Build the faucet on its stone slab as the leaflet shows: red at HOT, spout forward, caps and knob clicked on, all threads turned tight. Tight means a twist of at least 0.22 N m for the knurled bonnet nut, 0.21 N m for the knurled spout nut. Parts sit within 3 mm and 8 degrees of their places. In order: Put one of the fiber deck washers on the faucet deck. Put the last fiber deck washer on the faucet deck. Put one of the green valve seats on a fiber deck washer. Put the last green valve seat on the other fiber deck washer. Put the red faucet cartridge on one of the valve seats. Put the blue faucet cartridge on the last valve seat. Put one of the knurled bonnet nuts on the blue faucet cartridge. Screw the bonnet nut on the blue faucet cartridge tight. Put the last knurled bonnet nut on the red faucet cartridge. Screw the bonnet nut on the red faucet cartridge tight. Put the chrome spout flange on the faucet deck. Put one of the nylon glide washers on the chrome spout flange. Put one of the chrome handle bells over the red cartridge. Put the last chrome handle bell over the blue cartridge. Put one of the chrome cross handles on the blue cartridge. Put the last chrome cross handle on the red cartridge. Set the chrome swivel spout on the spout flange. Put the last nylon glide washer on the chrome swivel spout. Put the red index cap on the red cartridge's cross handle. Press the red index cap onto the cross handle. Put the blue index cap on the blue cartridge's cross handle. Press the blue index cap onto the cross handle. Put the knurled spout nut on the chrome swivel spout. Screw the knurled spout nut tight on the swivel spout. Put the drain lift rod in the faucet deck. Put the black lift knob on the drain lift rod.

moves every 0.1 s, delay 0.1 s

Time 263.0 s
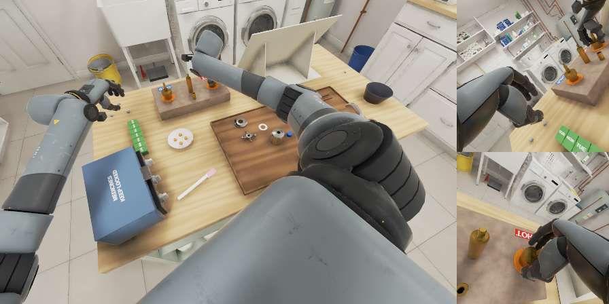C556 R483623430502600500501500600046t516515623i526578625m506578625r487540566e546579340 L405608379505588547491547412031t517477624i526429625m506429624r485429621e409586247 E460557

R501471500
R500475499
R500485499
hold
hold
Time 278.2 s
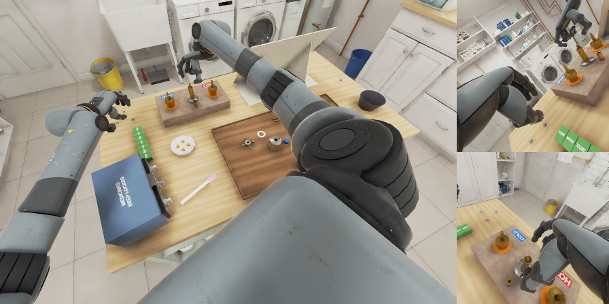C556 R461620421480593470427506568035t517511612i527581613m506544575r487540567e535573343 L405619379505588547491547412031t517477624i526429625m506429624r485429621e412589247 E460557

R520485492503495501500t501503496i500497496
R535493487505491502500t501505496i500495496
R547504482506488503500t500505497i499495497
R551510480507486503500t500505499i500495499
R552511480507486503500i500498500
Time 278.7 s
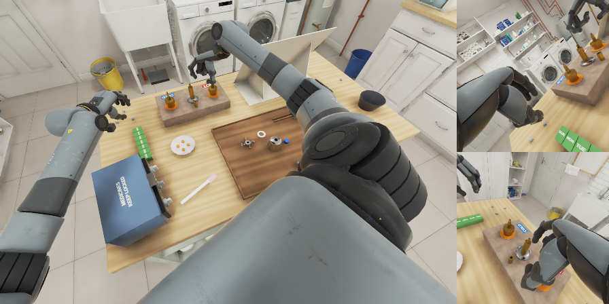C556 R478618415481595475418499557028t517516608i527576609m506544575r487540567e552577340 L405619379505588547491547412031t517477624i526429625m506429624r485429621e412589247 E460557

R551511480506486503500t500505499i500495499m500500499r500500499
R551511480506485503500t500501500i500498500m500500501r500501500
R552511480506485502500t500503499i500496499m500501500r500500499
R552511480506486502500t500509498i499490497m500500498r500500498e533497480
R552511480506486502500t499500500i500498500m500500499r500499500
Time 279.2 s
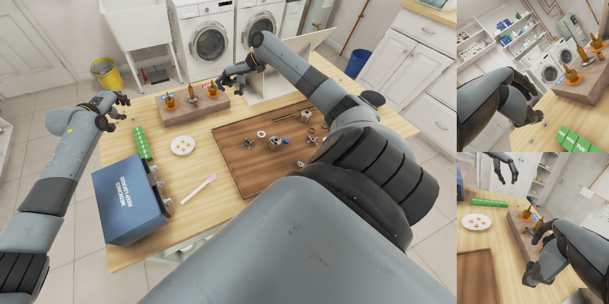C556 R506624404482597483406488533020t518521607i526571608m506544575r487540566e575580329 L405619379505588547491547412031t517477624i526429625m506429624r485429621e412589247 E460557

R552511480506485501500t500498501i500503501m500500501r500500501
R552511480506485501500
R552511480507485501500m500500501
R552511480506485500500
R552512480506485500500
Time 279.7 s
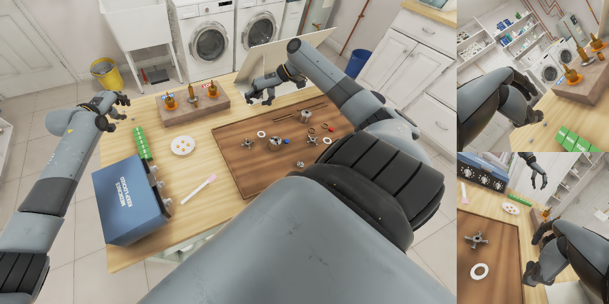C556 R537631392483598492401484501021t517521608i526572609m506544575r487540567e591579315 L405619379505588547491547412031t517477624i526429625m506429624r485429621e412589247 E460557

R552512481506486500500
R552512481506486500500e513496486
R551511481506485500500e512494487
R552511480506485499500e511495488
R552512480506486499500e510494488
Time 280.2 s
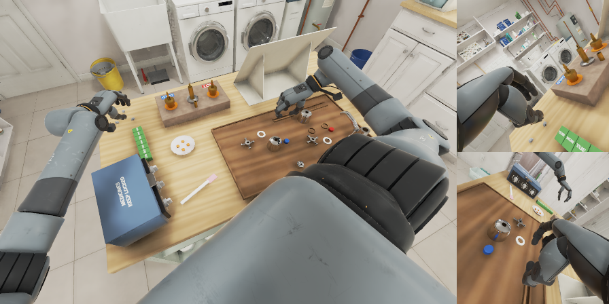C556 R562636383484599500404484476021t517521608i526572609m506544575r487540567e597577308 L405619379505588547491547412031t517477624i526429625m506429624r485429621e412589247 E460557

R552512480506486499500e508495490
R552512481506486498500
R552512480506486498500
R552512480506485498500
R550514481506486498500
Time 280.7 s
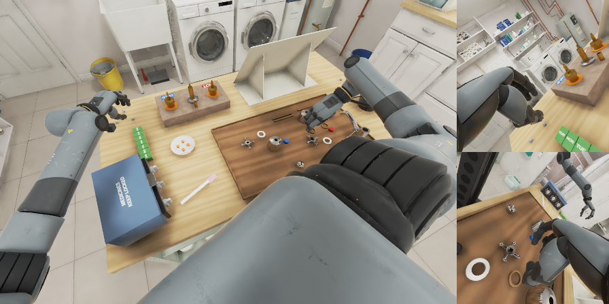C556 R592642371485599508416492447021t517521608i526572609m506544575r487540567e602575301 L405619379505588547491547412031t517477624i526429625m506429624r485429621e412589247 E460557

R538519486504490498500
R524522491502494498500
R512516496501497498500
hold
hold
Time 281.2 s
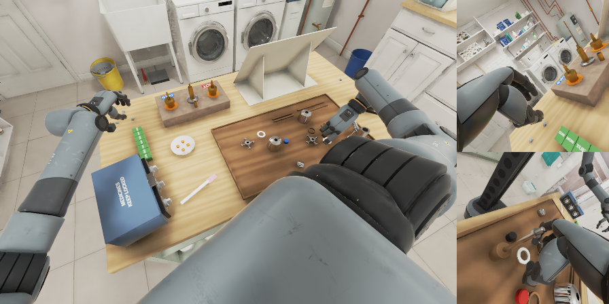C556 R604650367486598511422496438021t517521608i526572609m506544575r487540567e601576302 L405619379505588547491547412031t517477624i526429625m506429624r485429621e412589247 E460557

R500499499500500500500 L500500499
R500500499
R500502500
R499511499
R499519498
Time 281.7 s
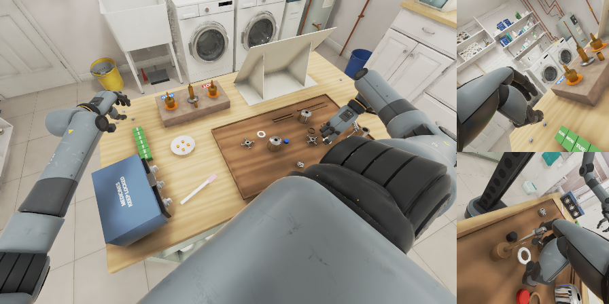C556 R604651367486598511422496438021t517521608i526572609m506544575r487540567e601576302 L405619379505588547491547412031t517477624i526429625m506429624r485429621e412589247 E460557

R499514498
hold
R500502499
hold
Rt500505500i500496500
hold
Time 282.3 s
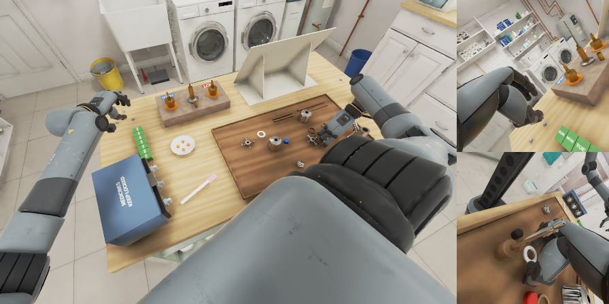C556 R604655366486598511422496438020t517521607i526572608m506544575r487540567e599579303 L405619379505588547491547412031t517477624i526429625m506429624r485429621e412589247 E460557

Ri500496500
Ri500496501
Rt500500501i500501501
Rt501501499i500497499m500500499r500500499
Rm500500498r500500498
Rt501503499i500496499
Rt500503500m500500498r500500498
hold
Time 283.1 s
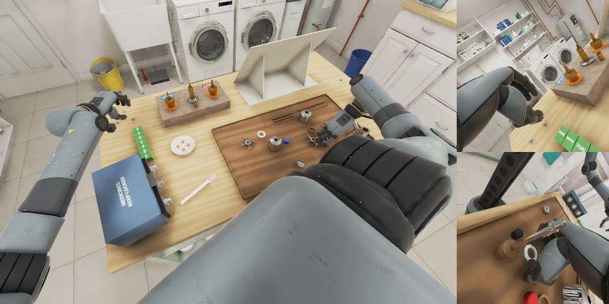C556 R604655366486598511422496438015t517525607i526568608m506544572r487540564e599579303 L405619379505588547491547412031t517477624i526429625m506429624r485429621e412589247 E460557

Rt500504499i499494499m500500498r500500498
R499497499
R498489497t501506499i500493498m500500498e508492493
R491485488t501507498i499492497m500500498r500501499
R479487474t501508498m500500497r500501498
R471491462t501509497i499491496m500500497r500500497
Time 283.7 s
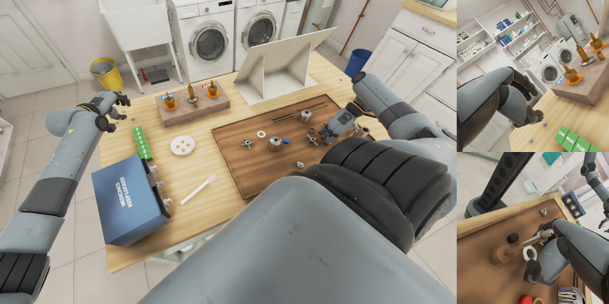C556 R601651362487598511422496438015t517524608i526567609m506544570r487541562e605576293 L405620379505588547491547412031t517477624i526429625m506429624r485429621e412589247 E460557

R468492458t501510496m500500497r500500497
R471497463t501511496i499490496r500501498e510495462
R476506471e505497474
R484512482t502512496i499489495e501502485
R493513492i499488494
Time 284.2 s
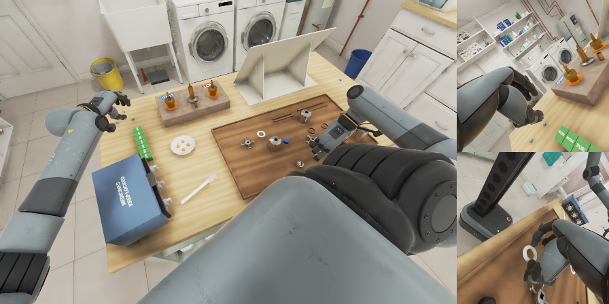C556 R587650346487598512422497438014t517525608i526567609m506544566r487542559e610574277 L405619379505588547491547412031t517477624i526429625m506429624r485429621e412589247 E460557

R499512498t502511496i499489495m500501499r500500499
R501510500t501510497i499491496m500501498r500500498
R500507500r500501498
Rt502510497m500500498
Rt502512496i499489495
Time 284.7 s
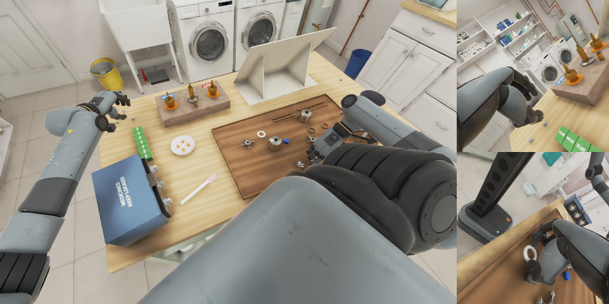C556 R586655344486598511422496438015t516525608i526567609m506545565r486543557e609576276 L405619379505588547491547412031t517477624i526429625m506429624r485429621e412589247 E460557

Rt503514495i499487494
Rt503516494i499485493
Rt501508498i499492497
Rt500500501i500499500
Rt500499500i500501500
Rt500498500i500502500
Rt500497500i500503500
Rt500496501i500504501
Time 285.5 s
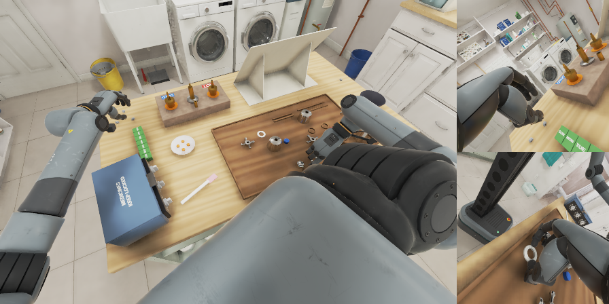C556 R585655343486598511422496438016t516524607i526567608m506545563r486543557e609576276 L405619379505588547491547412031t517477624i526429625m506429624r485429621e412589247 E460557

Rt500495501i500505501
Rt500495501i500505501
Rt500495501i500505501
Rt501496501
Ri500504501
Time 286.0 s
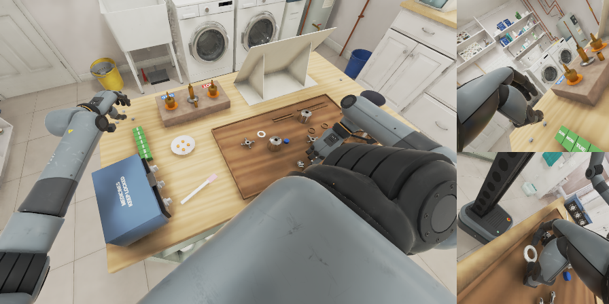C556 R585655343486598511422496438023t516519607i526572608m506545563r486543557e609576276 L405619379505588547491547412031t517477624i526429625m506429624r485429621e412589247 E460557

Rt501499501i500502501m500499511r500497510
Rt501502500i500498500r500497509
Rt501506499i499493498m500500507r500498505
R501494500t501510498i499490497m500500498r500501498
R501478500t501509498m500500497r500500497
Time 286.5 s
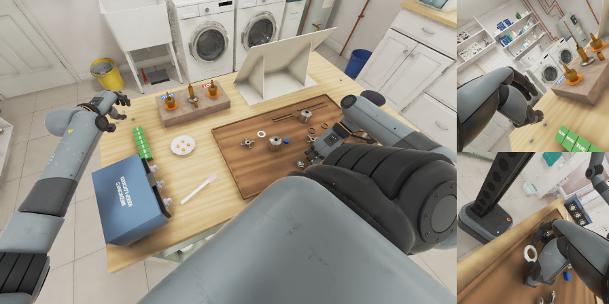C556 R585655343486598511422496438018t517522607i526569608m506544573r487540565e609576276 L405619379505588547491547412031t517477624i526429625m506429624r485429621e412589247 E460557

R496465503499501500500t500497501i500505502m500500503r500500503
R487461507497504499500i501508503
R477470514494509498500
R467486522492513498500e498498523
R461498527491515497500e495501530
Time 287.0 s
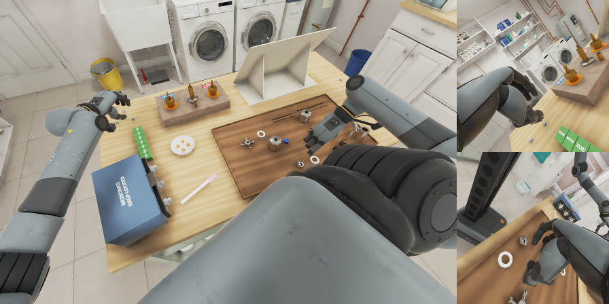C556 R577639350490599505414494448020t517521607i526572609m506544575r487540567e610571279 L405619379505588547491547412031t517477624i526429625m506429624r485429621e412589247 E460557

R459502528490516496500t500499500
R459502528491517496500
R459501527492517496500
R459500527492516495500
R459501527492516494500
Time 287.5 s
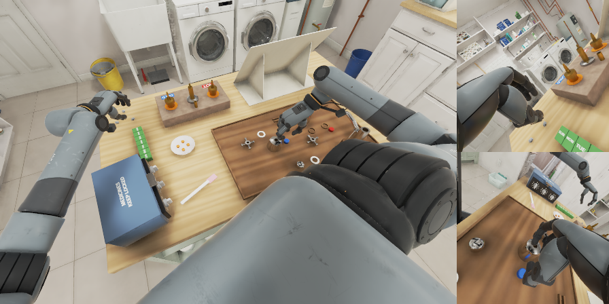C556 R557640362497600491403495475021t517521607i526572609m506544575r487540567e606573293 L405619379505588547491547412031t517477624i526429625m506429624r485429621e412589247 E460557

R460505528493516494500
R461510527494516494500e481504531
R469518522496513494500
R482526512498508497500
R492524504
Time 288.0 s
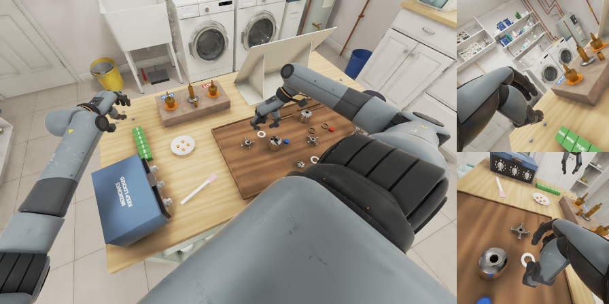C556 R538647375505597478400505501021t517521607i526572609m506544575r487540567e595577311 L405619379505588547491547412031t517477624i526429625m506429624r485429621e412589247 E460557

R498513501500501500500
hold
hold
R500500499
R500506500
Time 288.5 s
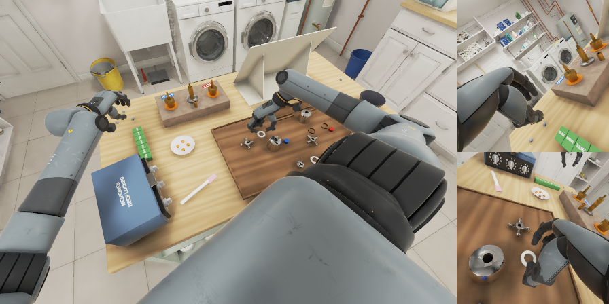C556 R537650376505597478400505502021t517521607i526572609m506544575r487540567e594579312 L405619379505588547491547412031t517477624i526429625m506429624r485429621e412589247 E460557

R501517500
R501518500
R500509500501500500500
hold
hold
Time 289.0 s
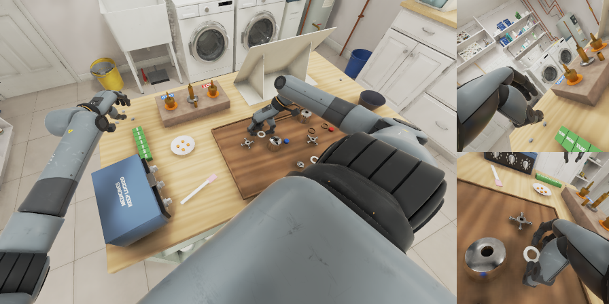C556 R537656376504598478400505502021t517521607i526571608m506544575r487540567e592581312 L405619379505588547491547412031t517477624i526429625m506429624r485429621e412589247 E460557

Ri500501501
Rt500505500i499496501
hold
Ri499496500
Rt500499500i500499500
Rt501502499i500497499m500500499r500500499
Rm500500498r500500498
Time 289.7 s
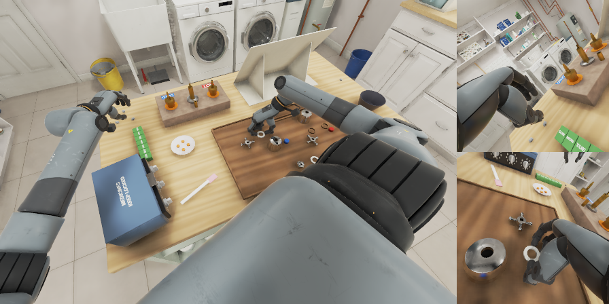C556 R537656376504598478400505502017t517523608i526568609m506544575r487540567e592581312 L405619379505588547491547412031t517477624i526429625m506429624r485429621e412589247 E460557

Rt501503499i500496499m500500497
Rt500504499r500500498
Ri500495499m500500498r500500498
Rt500505499m500500498
Ri499493498r500500498
R501497500t500506498m500500498
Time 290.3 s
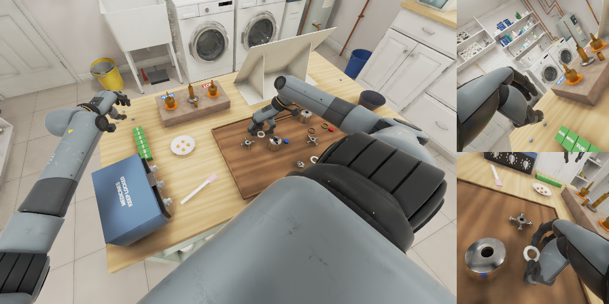C556 R537656376504598479400505502016t517524608i526568609m506544571r487540563e592581312 L405619379505588547491547412031t517477624i526429625m506429624r485429621e412589247 E460557

R501488500t501507498i500492497
R496475503500501500500t501508498i499491497r500501499
R488465506500503500500t501509497m500500498r500501498
R476465512500506500500i499491496m500500497r500500497
R464474520501510500500r500500497e490494517
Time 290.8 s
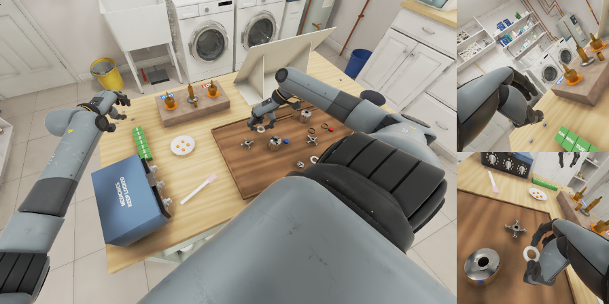C556 R534644378504598478400505506016t516524608i526568609m506544569r487541561e593577313 L405619379505588547491547412031t517477624i526429625m506429624r485429621e412589247 E460557

R457481525501512500500t502509497m500500497
R456484526501512500500t502510496i499490495m500500497r500501498
R456484526501512501500t502512496i499488495
R456484526501513501500t502513495i499487494m500501498
R456484525501513501500m500501500r500501499
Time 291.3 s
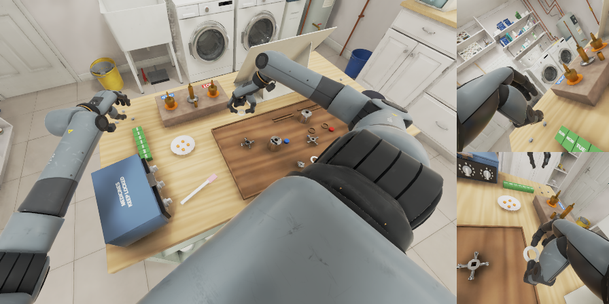C556 R513635390500598479403505525016t516524608i526568609m506544565r487542558e585577322 L405619379505588547491547412031t517477624i526429625m506429624r485429621e412589247 E460557

R456484525501512500500t503514495i499486493r500501500
R455484526501512500500t503515495m500500501
R455484527501513501500i499485493r500500501
R456485526501513501500t503516494
R456485525501513500500i499484492
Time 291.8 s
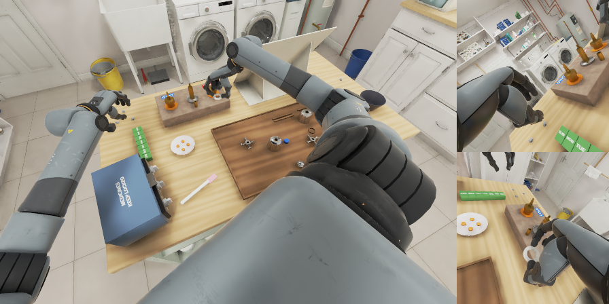C556 R489626404495598480412505547016t516524608i526568609m506545565r486543558e567579333 L405619379505588547491547412031t517477624i526429625m506429624r485429621e412589247 E460557

R455484525500513500500t503517493
R455485526500512501500
R461492523501511501500t503519493i498483491r500500499
R472506516501508500500
R483516509501505500500t504520492i499482490m500500499
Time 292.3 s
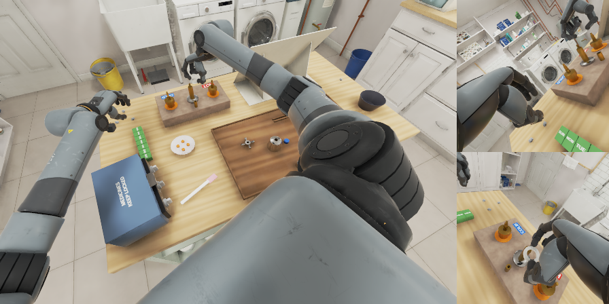C556 R464619419490598482425505566016t516524608i526568609m506545565r486543558e541576342 L405619379505588547491547412031t517477624i526429625m506429624r485429621e412589247 E460557

R494521504
R500518501
R501510500t503516494i499485493m500500499r500500499
Rt502511496i499489495m500500498r500501498
Rt502509496i499491496m500500499r500501499
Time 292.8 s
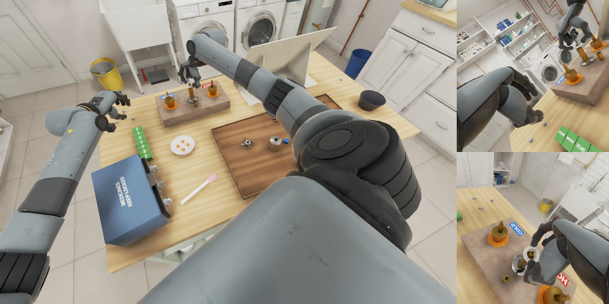C556 R461627421489598482427504568016t516524608i526568609m506545563r486543557e537577341 L405619379505588547491547412031t517477624i526429625m506429624r485429621e412589247 E460557

hold
R500501500499500499500
R499503500498500496500
R498504500498500495500
R498504500
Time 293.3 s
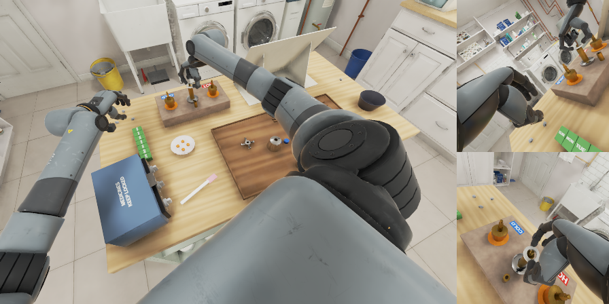C556 R461627421492598481427507568016t517524608i526568609m506545563r486544556e535577341 L405619379505588547491547412031t517477624i526429625m506429624r485429621e412589247 E460557

R500505500
R500504500
R501504500
hold
hold
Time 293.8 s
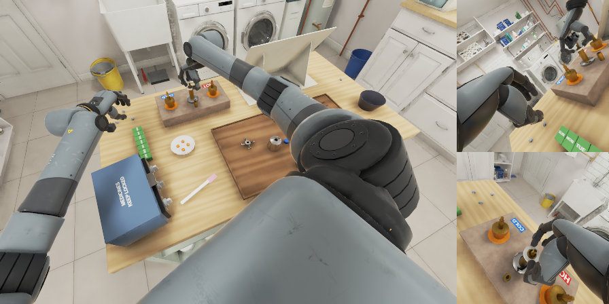C556 R461630421494598480428509568016t517524608i526568609m506545563r486544556e533576342 L405619379505588547491547412031t517477624i526429625m506429624r485429621e412589247 E460557

hold
R500508500
R500516500501500500500
R499520500
R500520500502500500500
